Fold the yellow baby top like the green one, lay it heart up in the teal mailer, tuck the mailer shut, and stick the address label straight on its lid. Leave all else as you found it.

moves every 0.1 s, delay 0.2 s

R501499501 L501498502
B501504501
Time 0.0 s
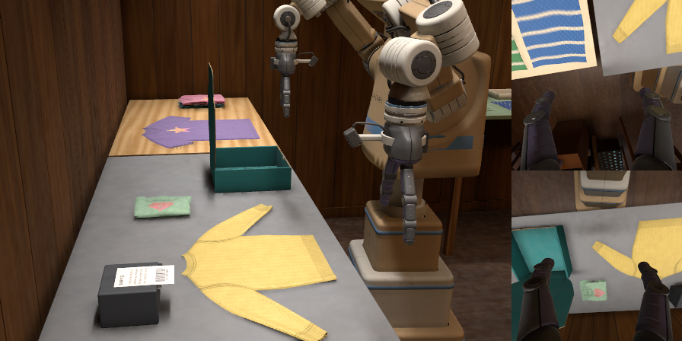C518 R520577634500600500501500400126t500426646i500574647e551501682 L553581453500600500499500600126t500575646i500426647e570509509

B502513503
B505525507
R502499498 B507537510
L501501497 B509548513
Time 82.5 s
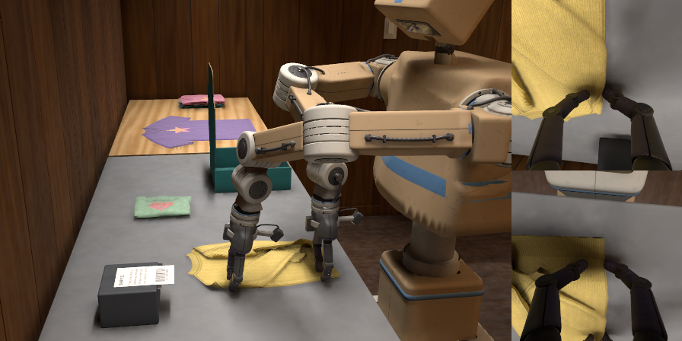C518 R536649533500600501516501401022t500479645i500518646e524553577 L487648521482598508514511402017t500516646i500482647e531555479

Rt500498501i500496500 Lt500495500i500506500
Rt500498501i500496500 Lt500495500i500506499
Ri500496500 Lt500495500i500506499
Rt500504499i500492497 Lt500495500i500506500
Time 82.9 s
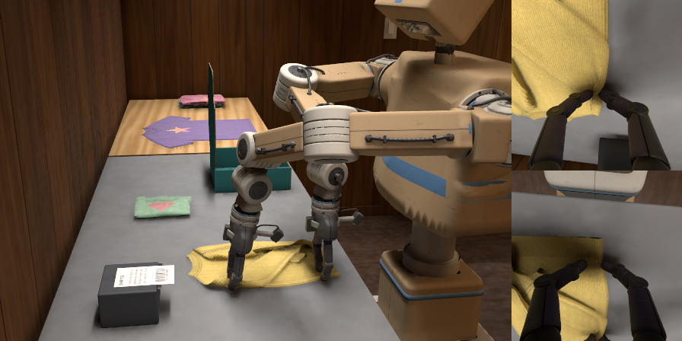C518 R537649533500600500516500401019t500477645i500513646e524553577 L487648522482598508514511402007t500510646i500487647e531556479

R501501501t500516495i500478489 Lt500495500i500501500
Rt500526489i500467478 L502502500t500494499
Rt500525488i500469478 L502502500t500493497i500511496
R501500500i500472480 Lt500483491i500527487
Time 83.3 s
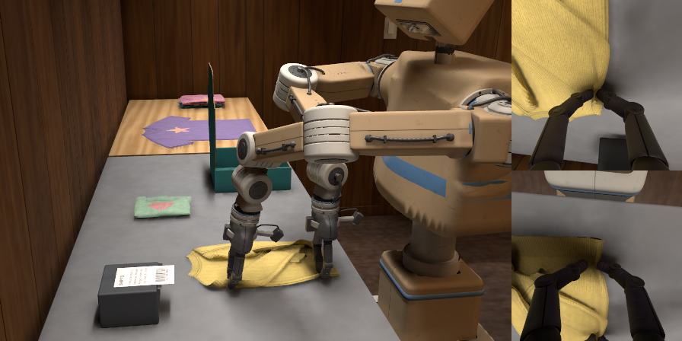C518 R537649533500600500516500401006t500482644i500504643e523553577 L487648522482598509514511402002t500507647i500488648e531556478

R501501500t500522490 L502501500t500475483i500540475
Lt500472481i500543471
hold
Ri500471480 L501501500
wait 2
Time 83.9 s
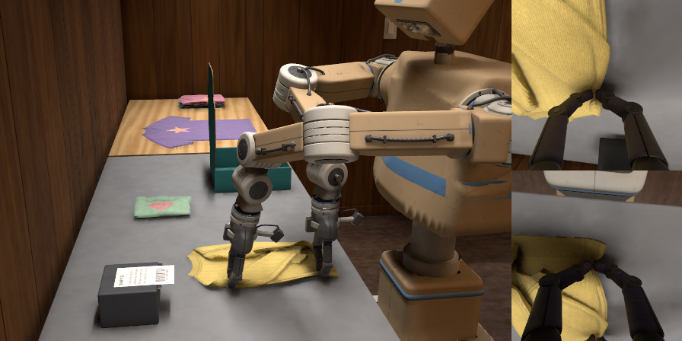C518 R537649533500600500516500401000t500486643i500502642e523554577 L487648522482598509514511402000t500505646i500488647e531556478

Rt500522489
Ri500470479
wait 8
R501499501 L502499499
R501496501 L502496500
R501493501 L501492500499499500500
R501491502 L501490501t500475484i500540475
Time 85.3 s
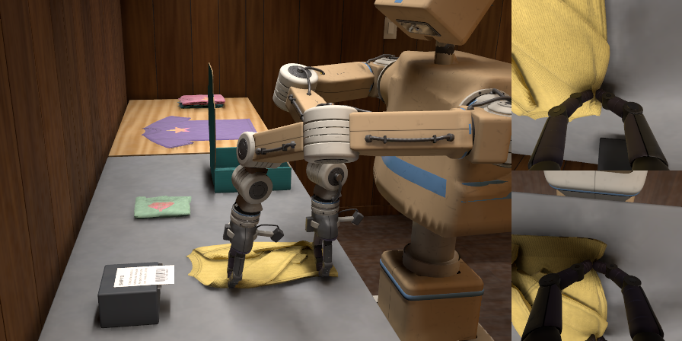C518 R537649533500600500516500401000t500486644i500501643e523554577 L487648522482598509514511402000t500505646i500488647e531556478

R501491503 L502489502500500501500t500480488i500533482
R501491504499500499500 L502489503501500501500t500486493i500524489
R500491504497501499500 L501489504
R500491505496500499500 L500489505502500500500t500486493i500523489
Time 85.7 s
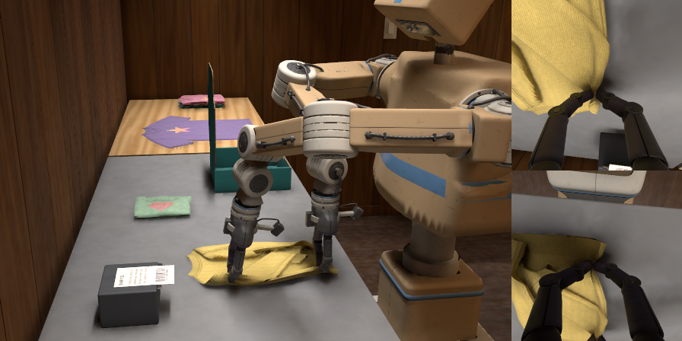C518 R537646533500600500516500401000t500486644i500501643e523552578 L487644522481598508514511402000t500505646i500488647e531553478

R500491507495500499500 L500490507503501500500
R500492507494500500500 L501491508503501500500
R500493507495500500500 L501492509
R500493508496500499500 L500493509502500501500
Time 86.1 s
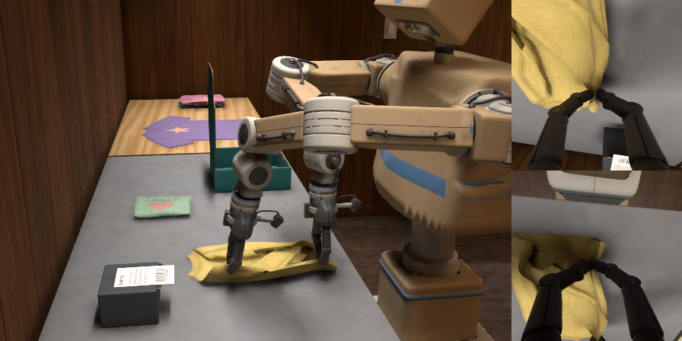C518 R536642535501600493516493402000t500486644i500501643e520550584 L487640524481598511514514402001t500505646i500488647e531551477

R501495507496500499500 L499494509
R501496505497500499500 L500496507501500500500
R501497503 L501497504501500500500
hold
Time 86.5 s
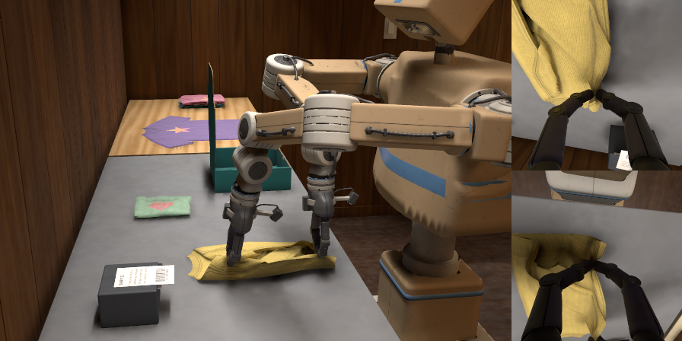C518 R536640538502599487516486402000t500486644i500501643e517549592 L486638528481597514514517402001t500505646i500488647e531551479

hold
hold
R501499501
L501499499
hold
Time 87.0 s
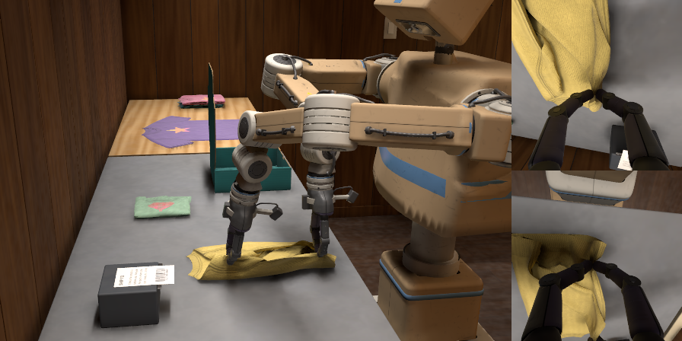C518 R536640539502599486516486402000t500486644i500501643e516549593 L486638529481597515514517402001t500505646i500488647e531550479

hold
hold
R501499501497500500500 L501499502
R501499503495500500500 L501499505501501501500
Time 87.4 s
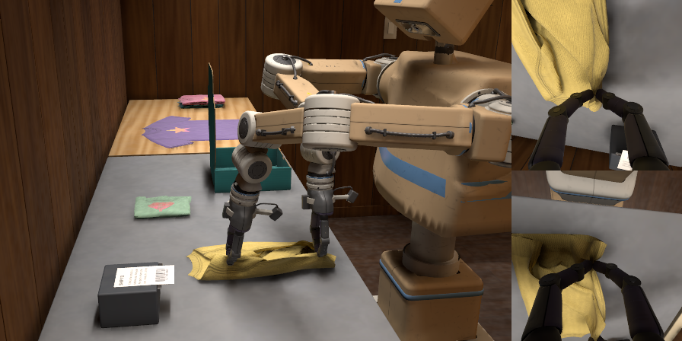C518 R536640539502599486516486402000t500486644i500501643e516549593 L486638529481597515514517402001t500505646i500488647e531551479

R500500505494500500500 L501499508502501501500
R500500505493500500500 L501498508502501501500
R500501505492500499500 L500498509502501501500
R501502505492500499500 L500499509503501501500
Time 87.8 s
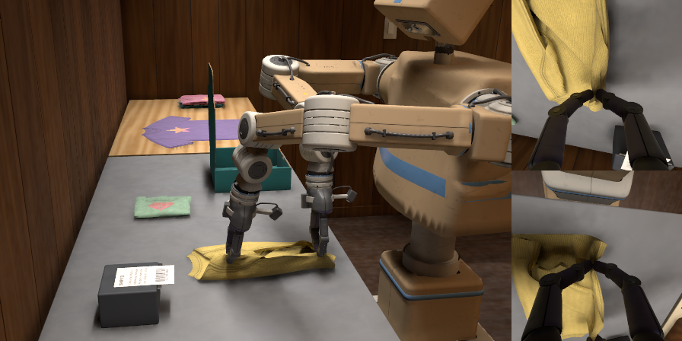C518 R536640540502598479516479404000t500486644i500501643e515551598 L486638531480597517513519403001t500505646i500488647e531551479

R500502505491500499500 L500500509503500502500
R501503504491500499500 L501501507503500502500
R501504504492500499500 L501503507503501502500
R501505504493500499500 L500504506503501501500
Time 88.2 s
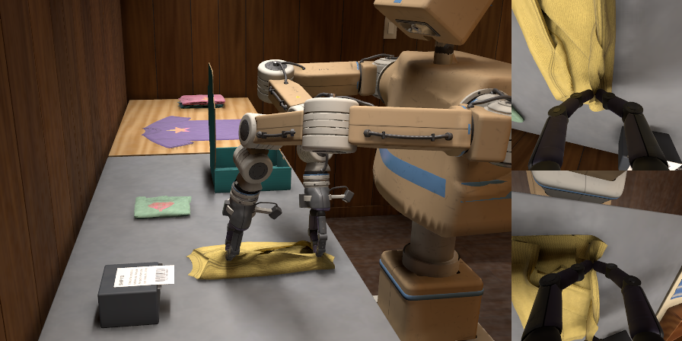C518 R535641542504594467515467407000t500486644i500501643e513555609 L485638535478595520511523403001t500505646i500488647e531552480

R500504503494500499500 L501505504502501501500
R500503502495500499500 L501505503502500501500
R501502501497500500500 L501502501
hold
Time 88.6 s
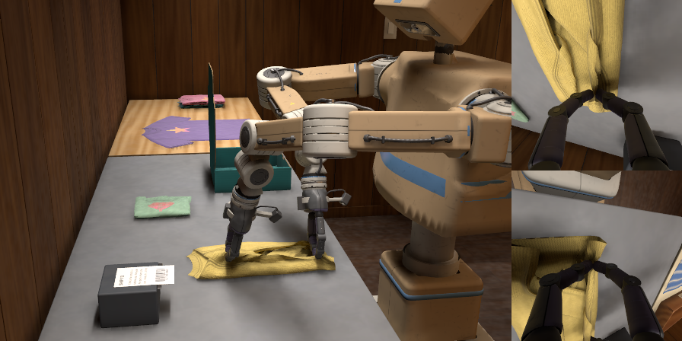C518 R535643543505591458515458410000t500486644i500501643e514561619 L485640538477594524510526404001t500505646i500488647e531554480

hold
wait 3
R501498498
hold
hold
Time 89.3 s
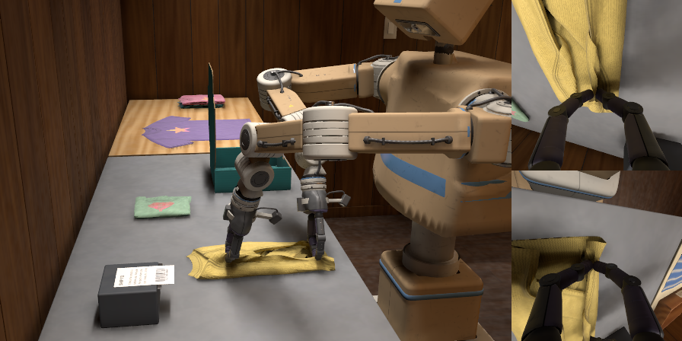C518 R535644543505590456515456412000t500486644i500501643e514562622 L485641538477594525510527404001t500505646i500488647e531555479

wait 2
R502500501 L501499500
R502500503 L501499500501501500500
R501500505 L502500501
R501500505e500497505 L502500501501500501500
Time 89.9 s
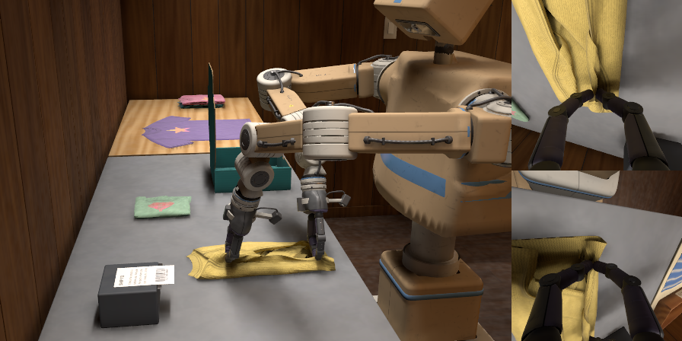C518 R535644543505590456515456412000t500486644i500501643e514562621 L485641538477594525510527404001t500505646i500488647e531555479

R501500505500500499500 L501500501501500501500
R501499504 L501499500501500500500
L501499499
hold
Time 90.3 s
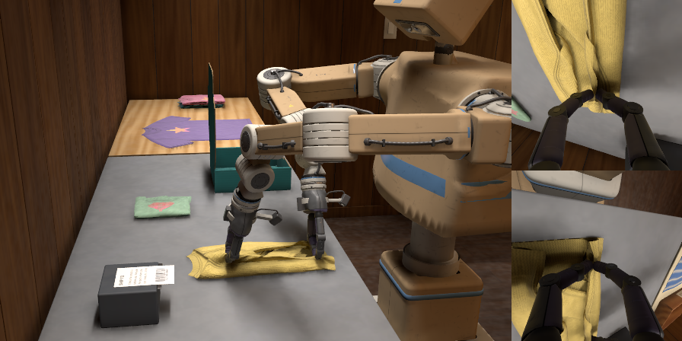C518 R535644545506590456515456412000t500486644i500501643e514562623 L485642539476594526509529405001t500505646i500488647e531556479

hold
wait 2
R501499500502500501500t500520490i500474482 Lt500489494i500520491
R501499501503500501500t500507497i500493495 L501499500t500503498i500506496
R501499501504500501500t500492502i500517503 L501498501501500501500t500517500i500490499
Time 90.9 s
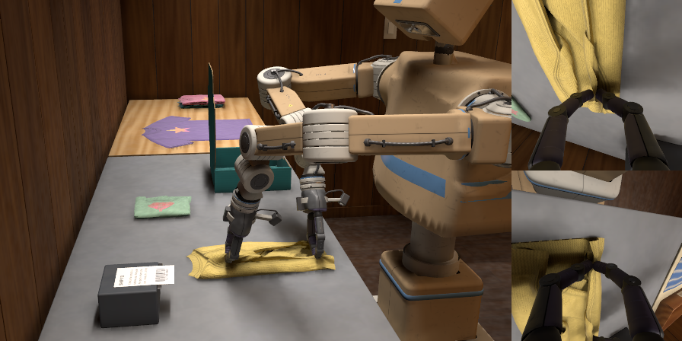C518 R535644546506590456514456412000t500486644i500501643e514562624 L485642539477594526509529405001t500505646i500488647e531556479

R501499501505500501500t500486503i500526504 Lt500522500i500483500
R501499501506500501500t500483503i500529504 L502499501501500500500t500520500i500481501
R501499501506499501500t500491501i500517502 L501499501501500500500t500510500i500489501
R501499501506499501500i500506500 L501498501501501501500t500503500i500496500
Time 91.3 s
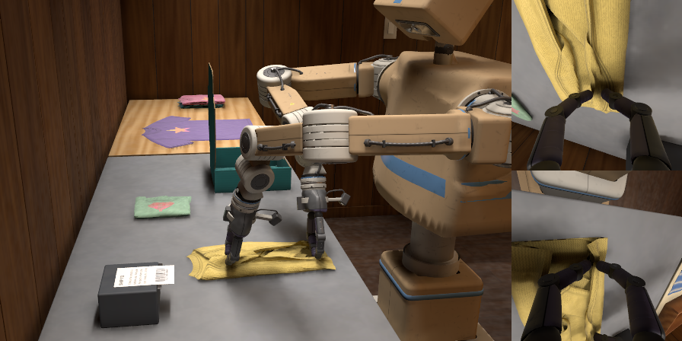C518 R535645546505592461515461409015t500480645i500512645e514560620 L485642539476593527509530405020t500519646i500483646e531556478

R501499502507500501500 L501498501501501501500
R501499502507500501500 L501498501502500501500t500499500
R501499502507500501500 L501499501
R501499501507500501500 L501499501
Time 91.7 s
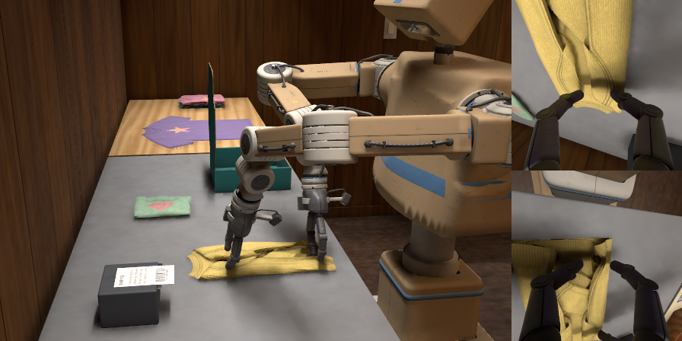C518 R535645547504595469516468407041t500471646i500528647e513557614 L485642540476593528508531405040t500529646i500472647e531557478

R500498502506501501500 L501498502501500500500
R500498502506500501500
R501499501505500501500 L501499501501500501500
R501500501504500501500
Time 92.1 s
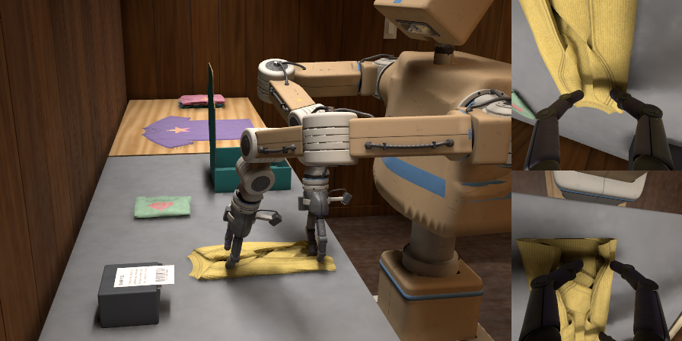C518 R535645549503598479516479403040t500471646i500528646e514554607 L484642541475592530508533406039t500528646i500472647e531557477

R501499501504500501500 L502498501
hold
hold
L501499500
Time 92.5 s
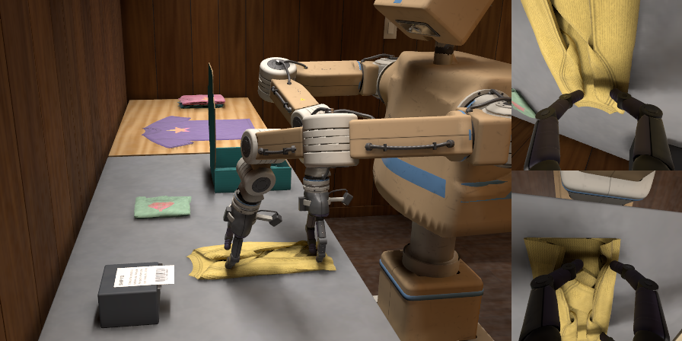C518 R535645549501599486516486402040t500471646i500528646e514553602 L485642541475592531508534406039t500528646i500472647e531557477

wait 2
R502499501 L501498500
R502499503
R501499504501500500500 L501497500
R501499504 L501496500500501500500
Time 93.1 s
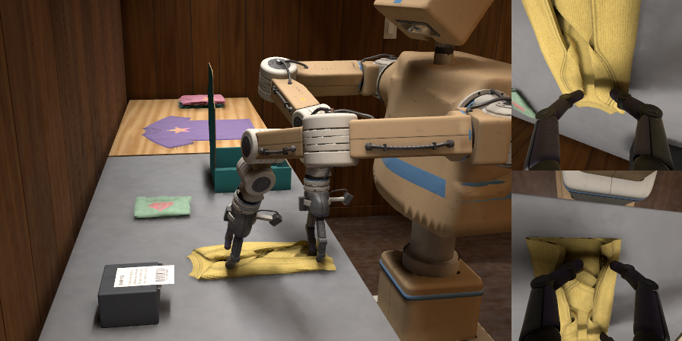C518 R535645549501599487516487402040t500471646i500528646e514553602 L484642541475592531508534406039t500528646i500472647e531557477

R501498504 L501495499
R501498505501500500500 L501494499
R501499505 L501493499
R501498504501500500500 L501492499
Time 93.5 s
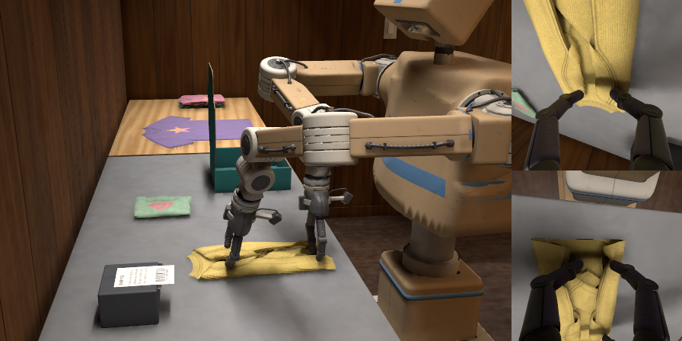C518 R535645551501599488516488402040t500471646i500528646e514552603 L484641541475592531507534406039t500528646i500472647e531557477

R501496504501498500500 L502490498500502500500e500491499
R500493504500496500500 L502488495499505500500
R499487505499495501500 L502484491499508501500
R497481505498494501500 L503482487498509501500
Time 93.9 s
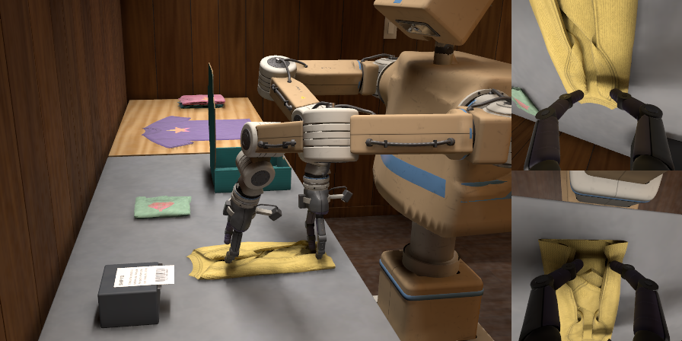C518 R535644553502599489517489402040t500471646i500528646e514552604 L484638541475592532506534406039t500528646i500472647e531554476

R495479503498493501500 L503481485498510501500
R494480503498492501500 L503483483498511501500
R493483503498488502500 L504488483498513502500
R492485503497484503500 L504491484498516503500
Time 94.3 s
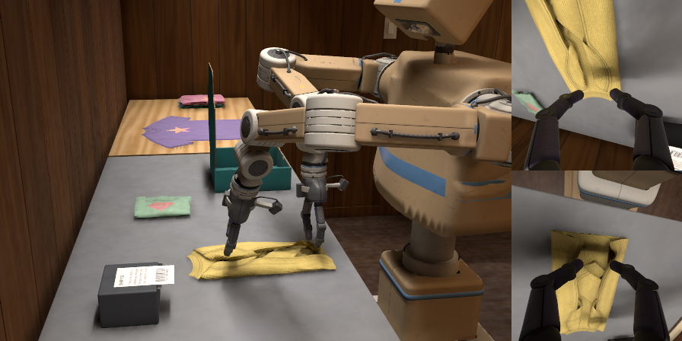C518 R533638555501599487526487404040t500471646i500528646e514547609 L485631536478592532493532405039t500528646i500472647e531548471

R490487502496482504500e501491517 L504492485498517504500
R488488502496482504500e502490516 L503492485498517504500
R486488502496481504500 L504493485498518504500
R485489502496481504500 L504493485498518504500
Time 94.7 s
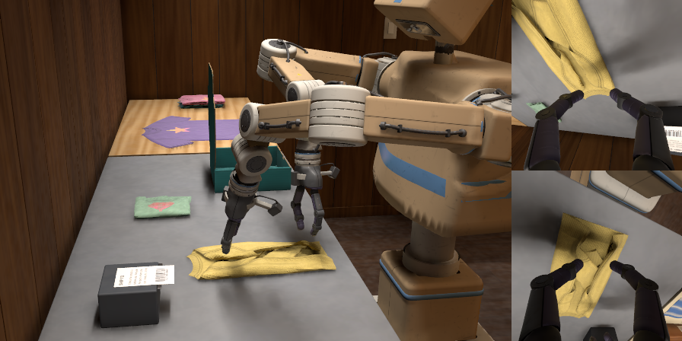C518 R529631556501598482547484413040t500471646i500528646e514542615 L486627529481592534471528408039t500528646i500472647e532544464

R483490502496482504500 L504494485498517504500
R482490502496483504500 L504495485498516504500
R481491502496483504500 L504495486498516504500
R481492501496484504500 L504496487498515503500
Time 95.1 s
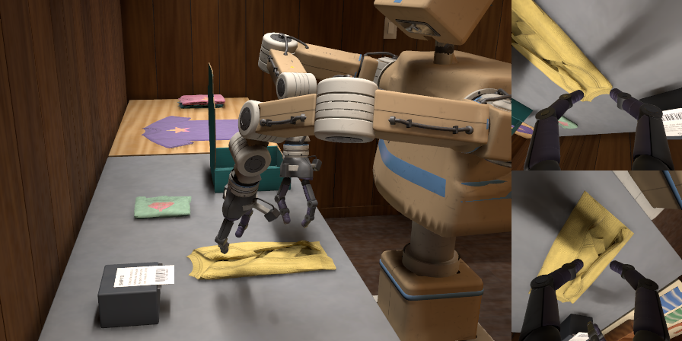C518 R522627557501597477570483430040t500471646i500528646e515539622 L487624522485592536447523419039t500528646i500472647e534541459

R481493501497485504500 L504496487498515503500
R480494501497485504500 L503496487499514503500
R481495501497486503500 L504497488499513503500
R481496500497487503500 L504498489499512503500e502495498
